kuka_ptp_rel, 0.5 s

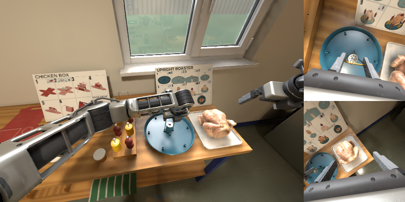R joints 45 73 -32 117 -115 86 42, 465 -371 283, 49 -7 -87, -14 -99 0, 110. L joints 65 -1 -80 76 -139 93 88, 493 -51 121, 36 10 -93, 26 -97 0, 53. Torso joints 476. Base. Head 6 41. Camera 124 9 557, 75 8 -66, 11 -99 0

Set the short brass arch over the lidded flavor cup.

L: PTP_REL {A1 0.14, A2 0.18, A3 -0.03, A4 0.44, A5 -0.25, A6 0.05, A7 0.27}
L: GRIP(80.4)
